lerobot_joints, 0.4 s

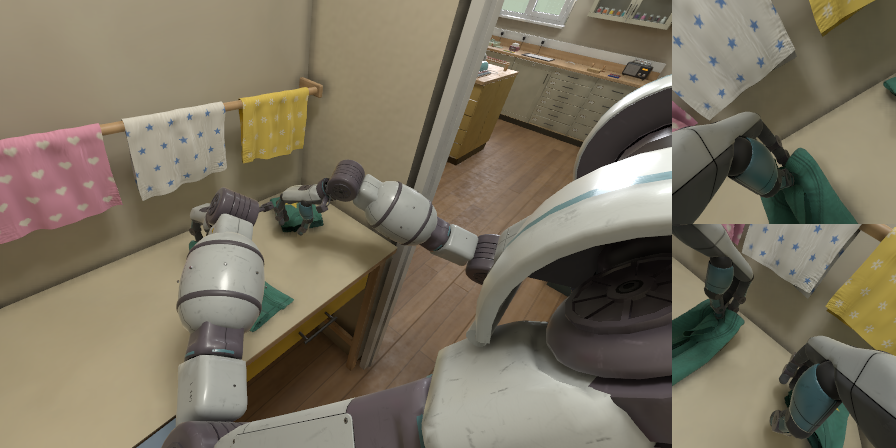R joints 25 23 -23 108 15 -69 19, 682 -144 892, 14 3 -99, 97 17 14, 46, tips 21 25 153, 30 91 155, 6 91 155. L joints 41 23 -42 96 7 -71 45, 757 80 896, 16 0 -99, -99 -2 -16, 0, tips 22 -47 154, 31 -67 155, 4 -59 154. Torso joints 563. Base. Camera 114 414 1526, 46 -64 -61, -75 -65 12
{"right_j1.pos": 24.6, "right_j2.pos": 22.7, "right_j3.pos": -22.6, "right_j4.pos": 107.5, "right_j5.pos": 15.0, "right_j6.pos": -69.4, "right_j7.pos": 19.2, "right_grip.pos": 38, "right_thumb_x.pos": 21.3, "right_thumb_y.pos": 24.8, "right_thumb_z.pos": 153.3, "right_index_x.pos": 29.9, "right_index_y.pos": 90.7, "right_index_z.pos": 154.8, "right_middle_x.pos": 5.8, "right_middle_y.pos": 91.2, "right_middle_z.pos": 154.7, "left_j1.pos": 40.6, "left_j2.pos": 22.9, "left_j3.pos": -42.0, "left_j4.pos": 95.9, "left_j5.pos": 7.1, "left_j6.pos": -71.1, "left_j7.pos": 44.7, "left_grip.pos": 0, "left_thumb_x.pos": 22.5, "left_thumb_y.pos": -47.2, "left_thumb_z.pos": 153.7, "left_index_x.pos": 31.4, "left_index_y.pos": -66.9, "left_index_z.pos": 155.0, "left_middle_x.pos": 3.6, "left_middle_y.pos": -59.0, "left_middle_z.pos": 154.0, "t1.pos": 563.1, "forward.pos": 0.0, "left.pos": 0.0, "turn_left.pos": 0.0}

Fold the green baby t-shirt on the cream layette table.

{"right_j1.pos": 24.6, "right_j2.pos": 22.7, "right_j3.pos": -22.6, "right_j4.pos": 107.5, "right_j5.pos": 14.9, "right_j6.pos": -69.4, "right_j7.pos": 19.2, "right_grip.pos": 39, "right_thumb_x.pos": 21.2, "right_thumb_y.pos": 24.1, "right_thumb_z.pos": 153.2, "right_index_x.pos": 29.8, "right_index_y.pos": 90.0, "right_index_z.pos": 154.7, "right_middle_x.pos": 5.7, "right_middle_y.pos": 91.5, "right_middle_z.pos": 154.6, "left_j1.pos": 35.3, "left_j2.pos": 26.3, "left_j3.pos": -42.6, "left_j4.pos": 106.2, "left_j5.pos": -0.9, "left_j6.pos": -69.8, "left_j7.pos": 48.8, "left_grip.pos": 0, "left_thumb_x.pos": 26.0, "left_thumb_y.pos": -86.6, "left_thumb_z.pos": 134.3, "left_index_x.pos": 28.3, "left_index_y.pos": -41.3, "left_index_z.pos": 142.3, "left_middle_x.pos": 7.2, "left_middle_y.pos": -47.9, "left_middle_z.pos": 148.0, "t1.pos": 563.3, "forward.pos": 0.1, "left.pos": 0.1, "turn_left.pos": 0.0}
